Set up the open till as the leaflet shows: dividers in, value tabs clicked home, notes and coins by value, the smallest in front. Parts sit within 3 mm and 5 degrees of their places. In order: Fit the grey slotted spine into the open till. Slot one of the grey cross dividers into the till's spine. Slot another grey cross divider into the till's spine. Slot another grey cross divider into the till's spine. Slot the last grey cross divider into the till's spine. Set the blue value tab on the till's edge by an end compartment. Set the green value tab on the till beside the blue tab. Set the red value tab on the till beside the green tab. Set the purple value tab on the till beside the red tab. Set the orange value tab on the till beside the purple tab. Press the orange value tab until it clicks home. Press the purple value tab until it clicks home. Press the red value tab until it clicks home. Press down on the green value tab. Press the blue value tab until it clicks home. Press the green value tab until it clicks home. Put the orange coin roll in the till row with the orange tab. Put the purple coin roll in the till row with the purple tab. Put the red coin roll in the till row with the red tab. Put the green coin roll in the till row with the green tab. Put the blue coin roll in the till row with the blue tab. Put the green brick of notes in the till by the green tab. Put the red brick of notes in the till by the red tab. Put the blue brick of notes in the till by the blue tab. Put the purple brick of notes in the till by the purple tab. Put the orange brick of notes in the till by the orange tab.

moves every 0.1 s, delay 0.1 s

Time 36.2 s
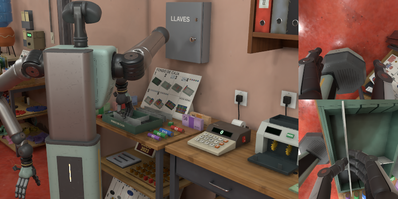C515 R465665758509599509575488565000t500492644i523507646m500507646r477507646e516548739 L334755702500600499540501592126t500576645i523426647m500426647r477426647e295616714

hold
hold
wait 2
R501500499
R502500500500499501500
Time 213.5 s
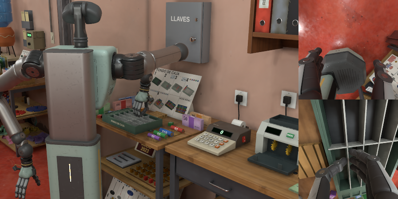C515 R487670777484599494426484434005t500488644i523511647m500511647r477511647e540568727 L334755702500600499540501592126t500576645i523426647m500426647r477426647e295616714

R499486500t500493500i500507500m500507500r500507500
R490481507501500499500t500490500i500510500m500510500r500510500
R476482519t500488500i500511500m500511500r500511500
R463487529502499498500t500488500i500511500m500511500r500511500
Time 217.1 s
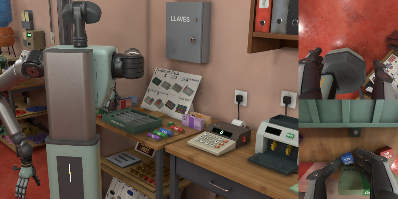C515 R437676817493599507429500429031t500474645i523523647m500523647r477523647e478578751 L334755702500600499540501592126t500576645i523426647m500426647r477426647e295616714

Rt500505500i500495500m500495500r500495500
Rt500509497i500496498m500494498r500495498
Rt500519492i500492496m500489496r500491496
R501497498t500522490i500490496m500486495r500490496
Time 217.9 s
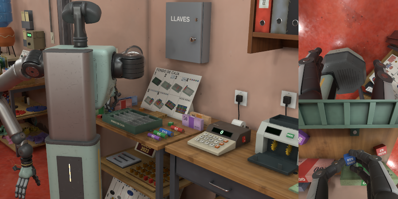C515 R438669817493599507428500430023t500485642i523509643m500525648r477509643e480574751 L334755702500600499540501592126t500576645i523426647m500426647r477426647e295616714

R510477495500530501500t500510497i500503502m500483495r500500501
R512482495499544501500t500509498i500504502r500502501e510494499
R514486494499550501500t500507498m500484496e510495499
R516489493500552501500t500505498i500504501m500485496r500503501e509493499
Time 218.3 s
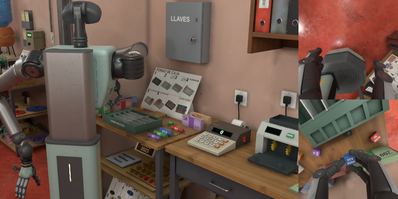C515 R442660816495599509406499466023t500484643i523510645m500525648r477509644e487569751 L334755702500600499540501592126t500576645i523426647m500426647r477426647e295616714

R520493492500552501500t500503499i500504501m500486496r500503501e510489498
R522497492500551501500t500502499i500504501m500487496r500503501e511490497
R525499491500551501500i500504501r500503501e511492497
R526499490501547501500m500486496e512491497
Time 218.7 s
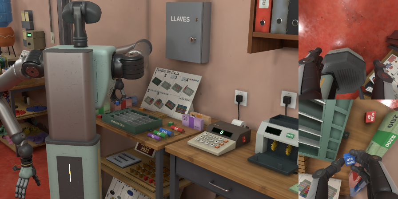C515 R451657812502599511414497550024t500483644i523512645m500524648r477512645e493565750 L334755702500600499540501592126t500576645i523426647m500426647r477426647e295616714

R529502489501532500500t500505499i500502501m500483495r500500501e519496496
R530505489500515500500t500507498i500499500r500498500e524502495
R521510492499506501500t500509497r500498499e516506497
R510511496t500507498i500501500m500487496r500499499
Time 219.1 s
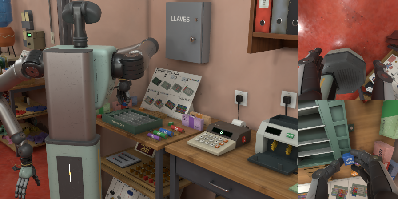C515 R464659808506599509441496581023t500481645i523513646m500522647r477512646e502563748 L334755702500600499540501592126t500576645i523426647m500426647r477426647e295616714

R503507498t500505499i500502501m500490497r500502500
Ri500503501
Rm500488497
R501499498501500500500t500505499
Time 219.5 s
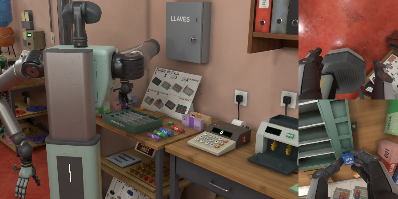C515 R465662808506599509441496581024t500480645i523514646m500522647r477513645e504565747 L333755702500600499540501592126t500576645i523426647m500426647r477426647e295616714

Rm500489497
Rt500504499
Rm500491498
Rr500501501
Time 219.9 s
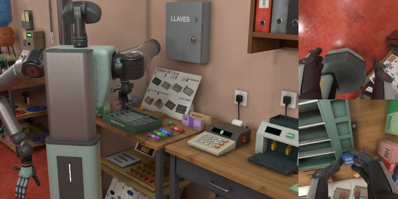C515 R465662808506599510441496581024t500480645i523514646m500522647r477514645e504565747 L334755702500600499540501592126t500576645i523426647m500426647r477426647e295616714

Ri500503501m500491497
R501499499
Rt500503499m500492498
R501502499500503498500i500501500m500493498
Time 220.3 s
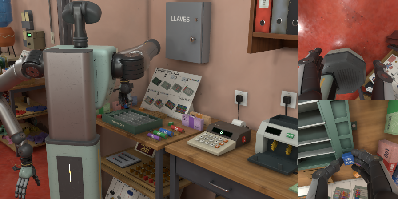C515 R465662808506599510441496581024t500480645i523516647m500522647r477515646e504565747 L334755702500600499540501592126t500576645i523426647m500426647r477426647e295616714

R501506500500506496500i500499500m500492498
R500507500500505497500
R500505499t500505498i500497499m500491497
R501502499i500498499
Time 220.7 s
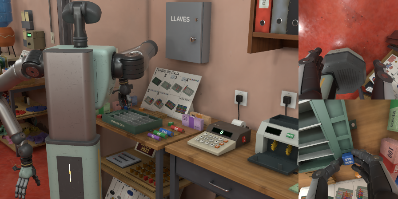C515 R465665808510599509446498584025t500479645i523516647m500521647r477515646e501566748 L333755702500600499540501592126t500576645i523426647m500426647r477426647e295616714

R502500498500500500500
Rt500506498
Rt500508497m500491497r500499499
Ri500498499m500490497r500498499
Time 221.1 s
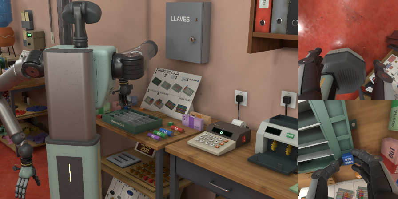C515 R465665808510599509446498584024t500479645i523515646m500521647r477515646e501567748 L334755702500600499540501592126t500576645i523426647m500426647r477426647e295616714

hold
Rt500508498m500489497
Rt500509498i500497500r500499500
Rt500505499i500499500m500494499
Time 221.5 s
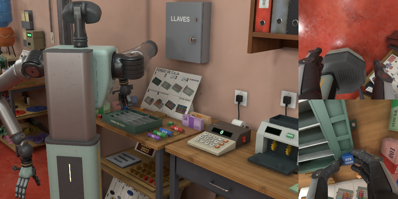C515 R465665808510599509446498584024t500480645i523515646m500521647r477513645e501567748 L334755702500600499540501592126t500576645i523426647m500426647r477426647e295616714

Rt500500499i500500499m500499500r500501500
Rt500499500i500501500m500500499
Rt500499500i500501500m500500499r500502500
Rt500499500i500501500m500501500r500502500
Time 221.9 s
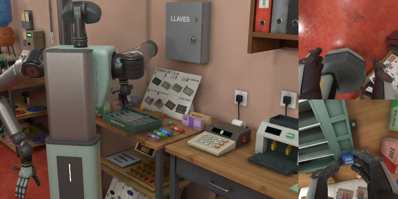C515 R465665808510599509446498584026t500478645i523516646m500523647r477514645e501567748 L334755702500600499540501592126t500576645i523426647m500426647r477426647e295616714

Rt500498500i500502500m500501500r500502500
Rt500495499i500506500m500505500r500506500
Rt500495500i500508501m500504500r500509501
Rt500497500i500506500m500502499
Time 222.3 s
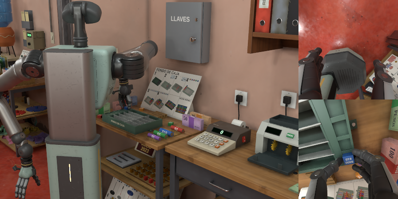C515 R465665808510599509446498584032t500476645i523520646m500525647r477518645e501567748 L334755702500600499540501592126t500576645i523426647m500426647r477426647e295616714

Rm500499499r500505501
Rr500503501
Ri500501500m500499500
Rr500501500
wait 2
R502490498500498500500t500498500i500502500m500501500r500502500
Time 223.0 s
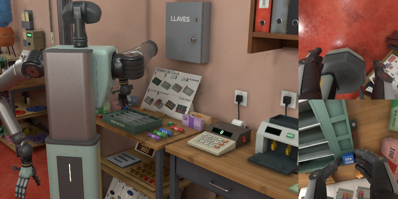C515 R465665808510599509446498584034t500474645i523524646m500525647r477525647e501567748 L334755702500600499540501592126t500576645i523426647m500426647r477426647e295616714

R506482495500495500500
R518483487499486501500
R532490478498476501500
R543496471498467502500e551485477
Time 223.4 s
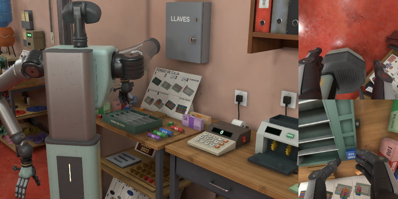C515 R468660806509599509437499578036t500472645i523526646m500526647r477526647e507563746 L333755702500600499540501592126t500576645i523426647m500426647r477426647e295616714

R550500465498460502500
R552501463497456502500
R551501464496454501500
R552501464496452500500e539490465
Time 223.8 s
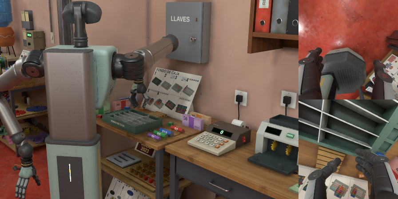C515 R486659794503599510408499540036t500472645i523526646m500526647r477526647e531557733 L334754702500600499540501592126t500576645i523426647m500426647r477426647e295616714

R551501465497451500500e534493465
R550501465497451499500e533502464
R551501465497452499500e533511462
R551502466498454498500e531516461
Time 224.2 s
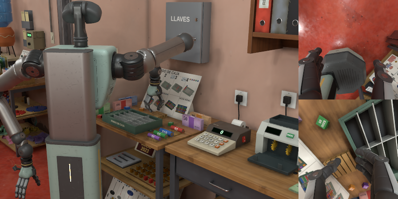C515 R511660777498600505409500459036t500472645i523526646m500526647r477526647e547555716 L334755702500600499540501592126t500576645i523426647m500426647r477426647e295616714

R548505467498457498500e524515466
R538513472498463498500
R526519482499472498500
R513518490500483499500e504513495
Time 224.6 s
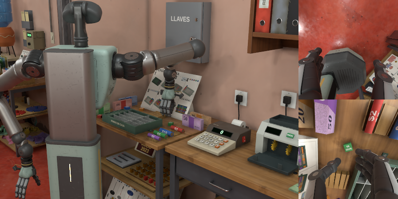C515 R531663763499600500451500413036t500472645i523526646m500526647r477526647e559561701 L334754702500600499540501592126t500576645i523426647m500426647r477426647e295616714

R504514496500492499500e503513498
R501507498
hold
hold
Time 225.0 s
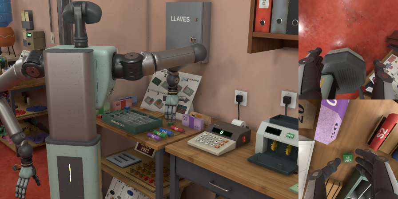C515 R535670760500600500466500406036t500472645i523526646m500526647r477526647e560565699 L334754702500600499540501592126t500576645i523426647m500426647r477426647e295616714

hold
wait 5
R499499500
hold
R499499499
